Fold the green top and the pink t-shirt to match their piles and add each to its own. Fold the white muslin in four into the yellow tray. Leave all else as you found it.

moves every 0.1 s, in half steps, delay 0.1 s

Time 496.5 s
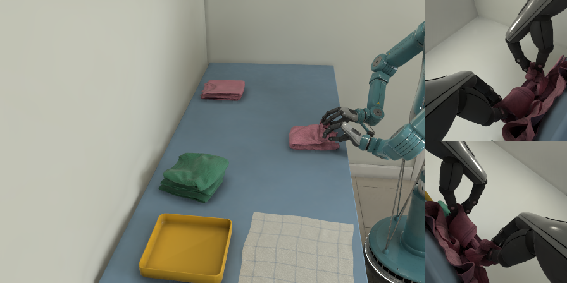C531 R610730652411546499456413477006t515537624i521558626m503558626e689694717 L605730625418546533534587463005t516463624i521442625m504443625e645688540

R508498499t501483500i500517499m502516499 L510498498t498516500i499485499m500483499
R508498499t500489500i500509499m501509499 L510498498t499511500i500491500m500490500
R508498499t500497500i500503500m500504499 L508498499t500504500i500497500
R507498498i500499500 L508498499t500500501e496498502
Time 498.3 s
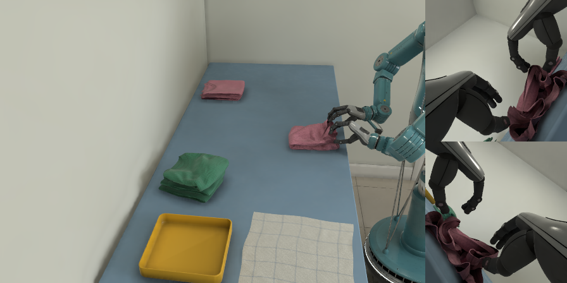C531 R619729652414552498450416479029t515525624i521569625m504569625e693693722 L613729622421552532539583462029t515475624i521431625m504432625e646686535

R506484499494500472500e496480520 L506482499496500473500
R503478500495500471500 L503476500495500471500
R500474500495500471500 L500474500494500469500
R497472500494500469500 L497474500495500471500e480466487
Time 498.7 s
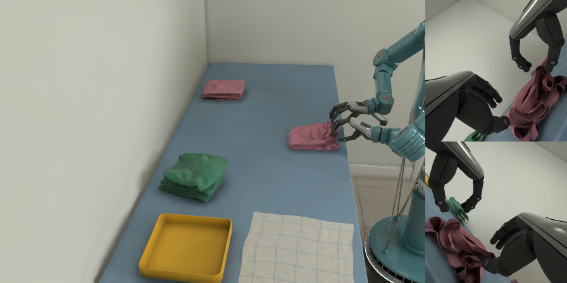C531 R620725651428570496432429482029t515525624i521569625m504569625e692689726 L615725622435570530557571458029t515475624i521431625m504432625e644681531

R496476502494500469500 L494476501494500472500
R493476502494500472500 L492478501494500472500
R489478501494500472500 L487478503494500469500
R483480502495500471500 L485480503494500469500
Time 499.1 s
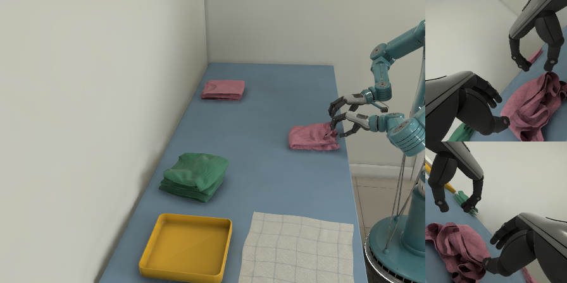C531 R619720652444583493419444484029t515525624i521569625m504569625e688684729 L614721622451583527570556456029t515475624i521431625m504432625e640674529

R479482504495500471500e465462508 L479480504495500471500
R478482505495500471500 L476482504496500473500
R478482505496500473500 L476482504494500475500
R479486504495500478500 L479486504495500478500e481460505
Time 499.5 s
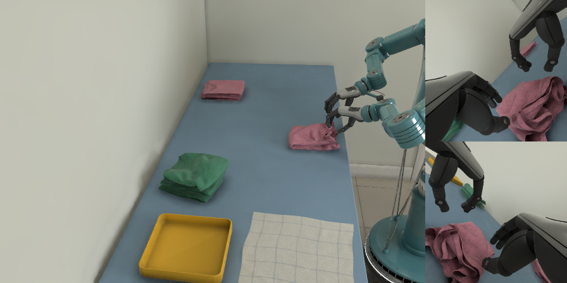C531 R616717652460591490410459486029t515525624i521569625m504569625e681676730 L610717622467591524579541454029t515475624i521431625m504432625e636666528

R482490503497500482500 L482490503497500482500
R485492503497500487500 L485492503498500486500
R492494501498500493500
hold
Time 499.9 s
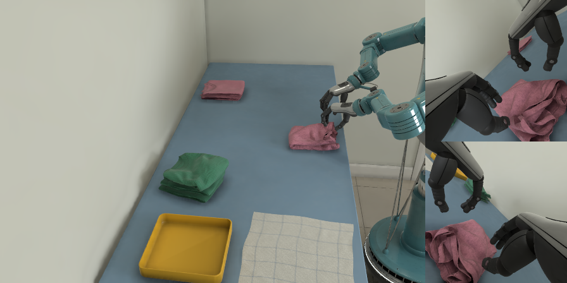C531 R613715653471595487406470486029t515525624i521569625m504569625e678672730 L607715623478595522583530453029t515475624i521431625m504432625e633661529

hold
Rt500499500i500501500m500501500 L500500500t500501500i500499500m500498500
R493500499499500494500t500494500i500507500m500506500 L493498502498500496500t500507500i500493500m500493500
R484498500499500492500t500488500i500512500m500512500 L486498504498500490500t500512500i500488500m500487500
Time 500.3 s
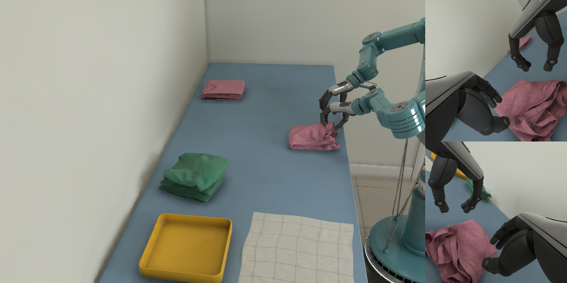C531 R613715653473595487405471486032t515523624i521570625m504570625e678672730 L607715623479595521583529453032t515477624i521429625m504429625e633660529

R476496501499500489500t500484500i500516500m500516500 L478496508497500487500t500516500i500484500m500484500
R472496500498500486500t500482500i500517500m500518500 L472496509498500486500t500518500i500483500m500482500
R467494499495500483500t500486500i500513500m500513500 L468496511498500483500t500514500i500487500
R463496501495500481500 L464496510495500481500
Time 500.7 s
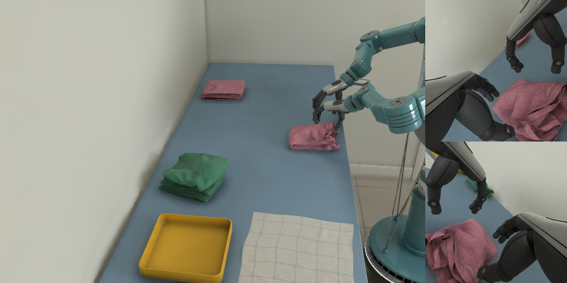C531 R607715653482597486403480487071t515504625i521590626m504590625e674668728 L602715625489597520586519453072t515496624i521410626m504409625e631657532

R459498503495500478500e469470485 L460496511496500479500
R456498503495500478500 L457498512496500479500
R456498503496500479500 L457498512495500478500
R457498506498500478500 L457500509495500478500e484470533
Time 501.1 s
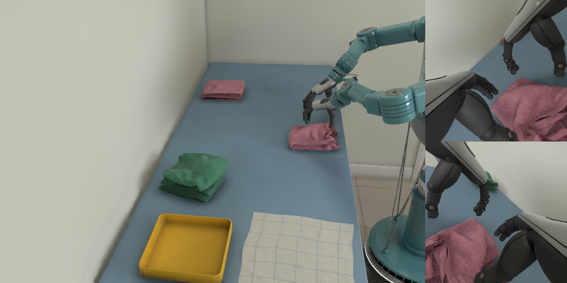C531 R598714653500598483401498487077t515500624i521593626m504593625e667663725 L593714627507599516588502452077t515500624i521407625m504407625e628651537

R454500506496500479500 L454502509498500478500
R450504508495500478500 L452506508498498478500
R448510510495500478500 L448510510495498478500
R446514510496502479500 L446514510495500478500
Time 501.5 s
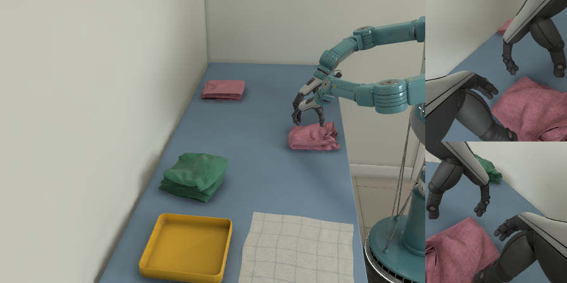C531 R589715655514597480402512487077t515500624i521593626m504593625e660660718 L584715629520597514588488453078t515500624i521407625m504407625e625648546

R448522510496502479500 L448520510496500479500
R451526510496500479500 L452526508496500479500
R462530508496500479500 L462530505496500479500
R473532504497500482500 L475532506497500482500
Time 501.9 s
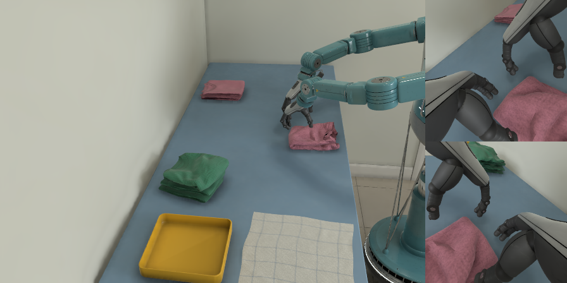C531 R580721656531592476405529486077t515500624i521593626m504593625e654660704 L575721631538592511584471453078t515500624i521407625m504407625e624653560

R484536500498500486500 L486536504497500487500
R491538498499500492500 L492538507498500490500
R494534498499502494500 L495534506
R497526497501502496500 L498526506498500496500
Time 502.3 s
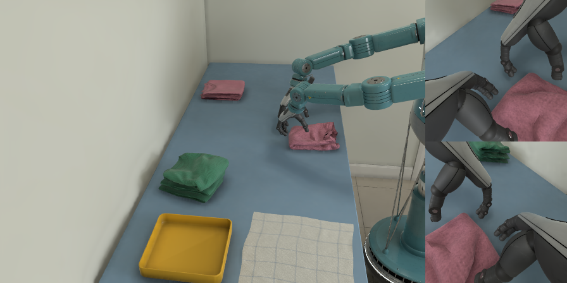C531 R578728656537589475407535486077t515500624i521593626m504593625e651662692 L573728632543590510581465453078t515500624i521407625m504407625e626658571

R498514499 L499514502
hold
hold
hold
R500508500 L498508499
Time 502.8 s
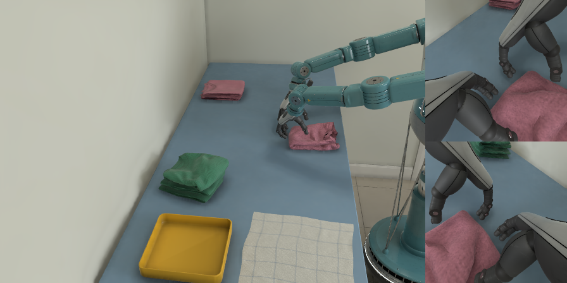C531 R578729656538589475407535487077t515500624i521593626m504593625e650662690 L574729632544589509581465453078t515500624i521407625m504407625e627659574

R500518500 L500518500
R500524500 L500524500
R500524500 L500524500
R500524500 L502524501
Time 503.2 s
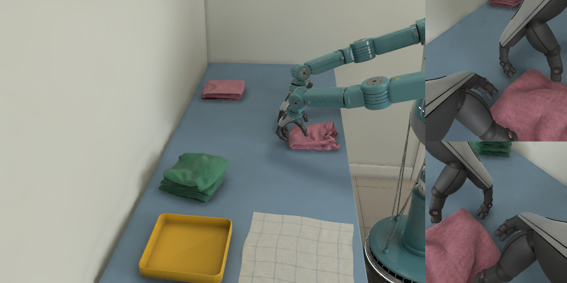C531 R578733656538589475407535487077t515500624i521593626m504593625e650664686 L573733632544589509581465453078t515500624i521407625m504407625e629661577

R498520499 L500520500
R500512500 L500512500
hold
hold
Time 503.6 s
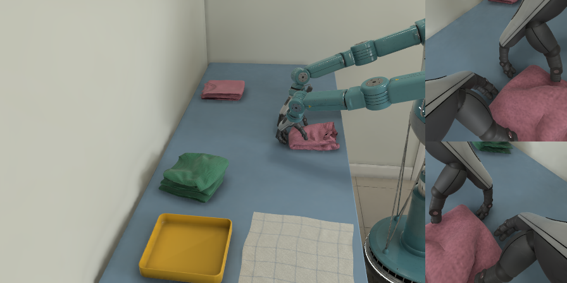C531 R578736656538589476407535487077t515500624i521593626m504593625e650664683 L573736632544589509581465454078t515500624i521407625m504407625e630663580

hold
hold
Rt500505500i500496500m500495500 L501502498t500494500i500505500m500505500
R503502500 L503502500
Ri500496500m500495500 L503502500m500505500
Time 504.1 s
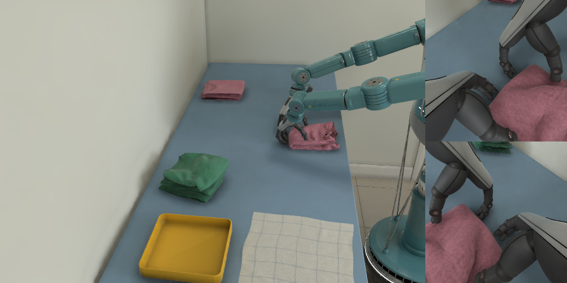C531 R578736656538589476407535487071t515504624i521590626m504589625e650665684 L574736632544589509581465454070t515496624i521411625m504411625e630663579

R503504500t500504500i500496500m500495500 L503502500t500495500i500505500m500505500
R504502498t500504500i500496500m500495500 L504502498t500495500i500505500m500505500
R504504498t500504500i500496500m500495500 L504504498t500495500i500505500m500505500
R504502501t500504500i500495500m500495500 Lt500495500i500505500m500505500
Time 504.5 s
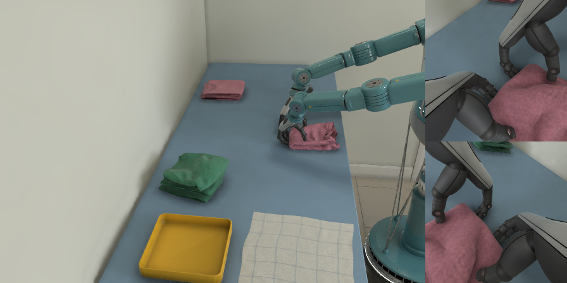C531 R579737655538589476407535487062t516508624i521585625m504584625e651665685 L574737632544589509581465454059t515490624i521416625m504417625e629663577

R504502501t500504500i500495500m500495500 L503502500t500495500i500505500m500505500
R504502501t500504500i500495500m500495500 L504502501t500496500i500505500m500505500
R504504498t500504500i500495500m500495500 L504502498t500496500i500505500m500505500
Rt500504500i500495500m500495500 L504502498t500496500i500505500m500505500
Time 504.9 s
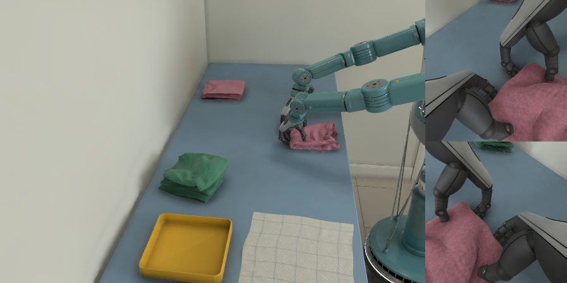C531 R580737656538589476407535487053t516512624i521580625m504578625e651666687 L575737632544589509581465454049t515486624i521421625m504422625e629664576

R503502500t500504500i500495500m500495500 L503502500t500496500i500505500m500505500
R503502500t500504500i500495500m500495500 L504502501t500496500i500505500m500505500
R503502500t500504500i500495500m500495500 L503504500t500496500i500505500m500505500
R503502500t500504500i500495500m500495500 L503504497t500496500i500505500m500505500
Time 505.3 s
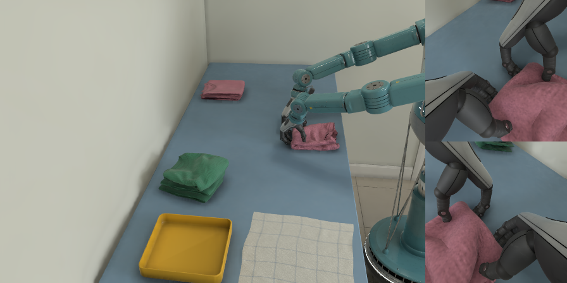C531 R580738655538589475407535487041t516517624i521573626m504571625e652667688 L576738632544589509581465454038t515481624i521428626m504429625e629664575

R504502498t500505500i500494500m500495500 L503502500t500496500i500505500m500505500
R506504499t500505500i500494500m500495500 L503502500t500496500i500506500m500505500
Rt500505500i500494500m500495500 L504502498t500496500i500506500m500505500
R503504500t500505500i500494500m500495500 L504504498t500496500i500506500m500505500
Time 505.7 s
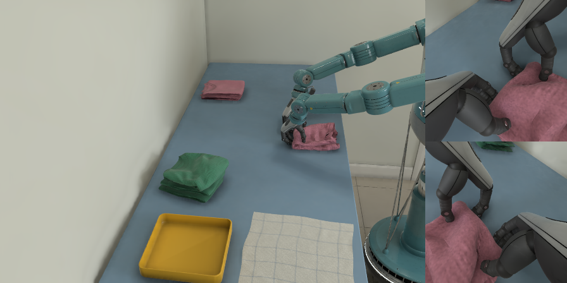C531 R581738655538589475407535487029t516522625i521567626m504565625e652667690 L577738632544589509581465454027t515477624i521434626m504435625e629664573

R503502500t499505500i500494500m500495500 Lt500495500i500506500m500505500
R504502501t499505500i500494500m500495500 L504502501t500495500i500506500m500505500
R504504501t500506500i500494500m500495500 L504502501t500495500i500506500m500505500
R504504498t500506500i500493500m500495500 L504504498t500495500i500507500m500505500
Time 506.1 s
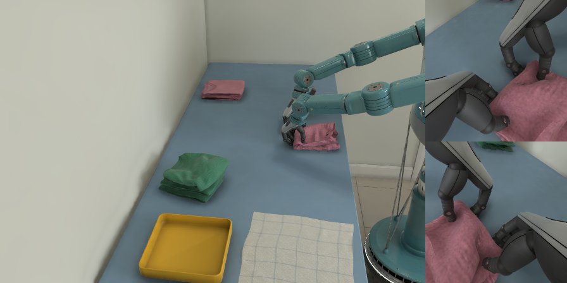C531 R582739655538589476407535487020t515526625i521561626m504561625e653668691 L577738632544589509581465454018t515473625i521440626m504439625e629664572

R504504498t500506500i500493500m500494500 L504504498t500494500i500507500m500505500
Rt500507499i500492499m500494499 L504504498t500493500i500508499m500506500
R503502500t500508499i500491498m500494499 Lt499492499i500509498m500506499e498494496
R503502500t500504499i500491498m500494499 Lt499496499i500508498m500506499
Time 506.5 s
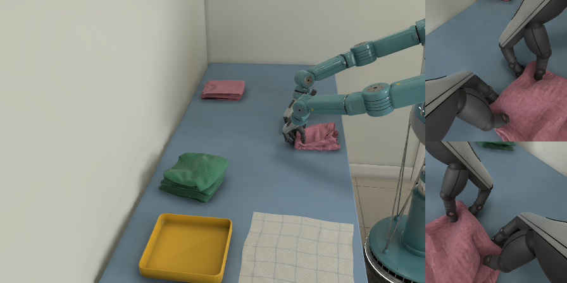C531 R582739655538589475407535487010t515530625i521554626m504555626e653668691 L578739632544589509581465454009t516470626i522446626m504445626e628664571

Ri500496499m500494499 Li499504499m500506499
Rm500493499 Li499503499m500506499
Rt500506499i499496499m500498499 Lm500507499
Rt501520495i498489496m501495497 L501502498t501481495i499512496m500505497
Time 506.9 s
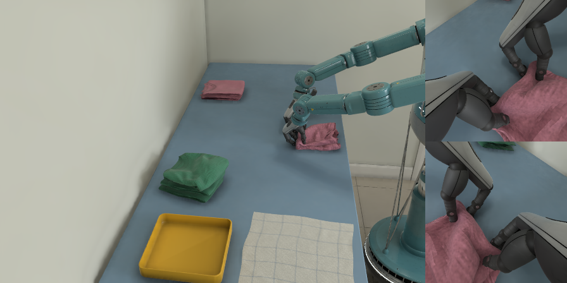C531 R582739655538589475407535487009t515528625i521551626m504551626e653668692 L578739632544589509581465454009t515472626i521448626m504448626e628664571

Rt503533488i498481491m501491494 Lt503468488i498519491m501509494
Rt504540482i497474487m501488493 Lt504459482i497525487m501511492
Rm501488493
hold
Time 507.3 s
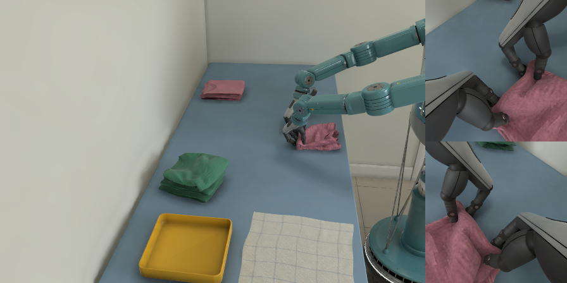C531 R583739655538589475407535487004t515531625i521550626m502550625e653668692 L578739631544589509581465454004t515469625i521450626m503450625e628664571

Rt505539482i497474486 Lt504461482m502511494
Rm504488494 Lt504460482
R500496503500500503500e500492513 L500494500500500503500
R503486503e503490528 L503484500501500506500i496526486m503511494
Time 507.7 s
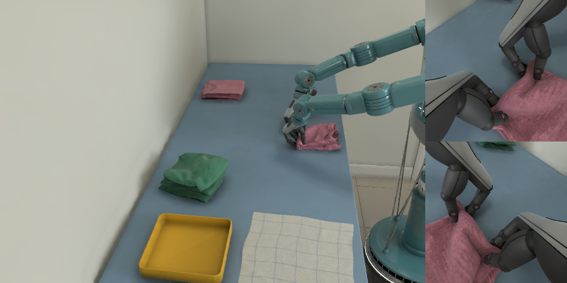C531 R583739655537590475407535487004t515532625i521551626m501550625e653668693 L578739632544589509581465453004t515469625i521450626m502451625e628663571

R504476501501500506500m504487493e509488540 L504474498502498507500
R506468499502500510500t505539482 L505468497501498508500m502512493
R506458499503500513500 L507460498501500511500
R508452499503500513500 L508454499503500513500
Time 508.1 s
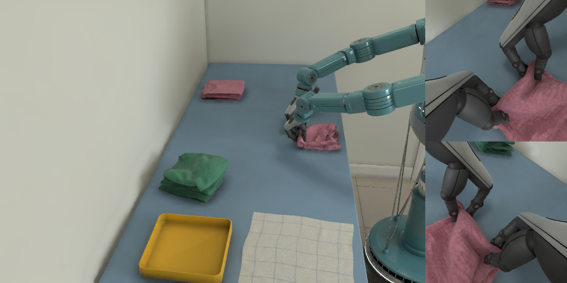C531 R583734655533592477406530487004t515532625i521551626m502550626e655665701 L579734631539592510583470454004t516469625i522450626m506450625e626659562

R507446501502500517500 L507446498503500515500
R507442501504500521500 L504442498504500521500m501513493
R507440501504500524500 L507440498506500525500
R506440499504500527500 L507440498506500528500m501513493e497456456
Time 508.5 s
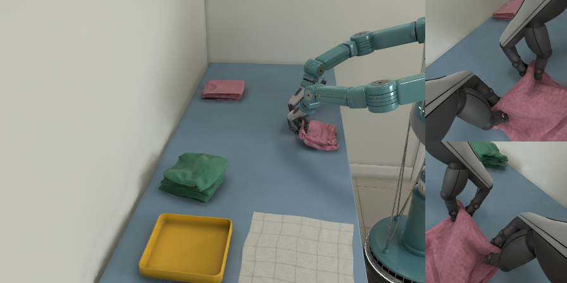C531 R585723655520596479402518488004t515532625i521551626m501550626e657661712 L580723631526596512587482453004t516468625i522450626m505450626e624651552

R506440499505498529500 L505440497506502528500e499458463
R506440499506498528500 L506440499504502527500
R506440499506500528500 L506440499504500527500t504460482
R506442499506500528500 L506442499506500528500
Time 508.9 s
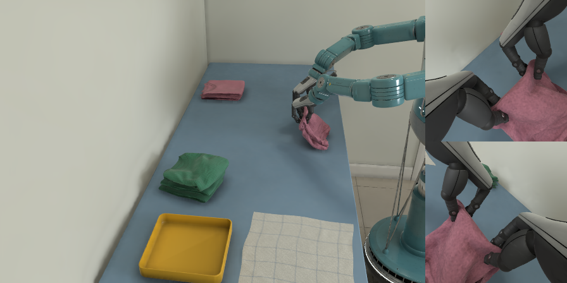C531 R585710654501598483401498487004t515532625i521551626m501550626e661657719 L581710631507598516588502452003t516468625i522450626m503450626e625643545

R503442500505500529500 L501442498506500531500
R499442502505500529500e511486522 L498442499506500531500
R493444502506500531500 L494442501506500531500
R487444503506500531500 L487444503506500531500e503490487
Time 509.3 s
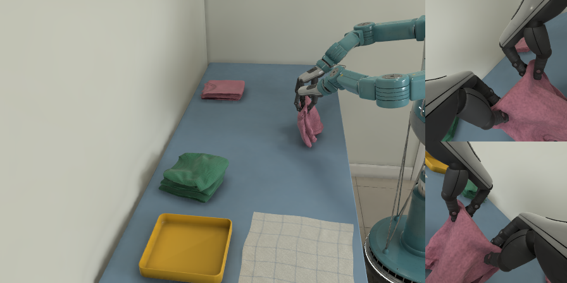C531 R584696655477596487404475487004t515532625i521551626m501551626e663655723 L580696631483596521585525453003t516468625i522450626m503450626e626642539

R482448503505500529500 L480448502505500529500
R478450505505500529500 L476450504505500529500
R475454506506500528500 L473454504506500528500
R473458504506500525500 L473460504506500525500
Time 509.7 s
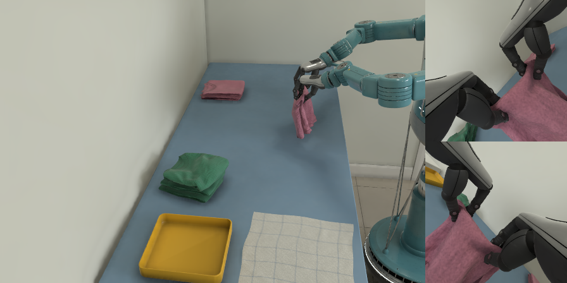C531 R580687655459591490410458486004t515533625i521551626m501551626e664655724 L575687632465591524579542455003t516468625i522450626m503450626e626641538

R473464504504500524500 L475464503504500521500
R478470505504500521500 L478470502502500520500
R481476505503500515500 L481474505503500518500
R483480505503500513500 L485480503504500514500m502514492
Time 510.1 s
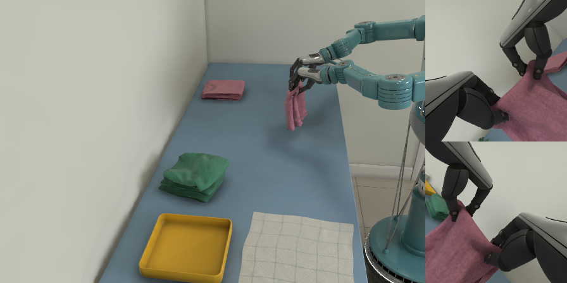C531 R574679657445583493418444484004t515533625i521551626m501551626e663656724 L569678633451583527570556456003t516467625i522449626m503450626e626642538

R487486503501500508500 L489488501501500508500
R496494502501500506500e500496500
hold
hold
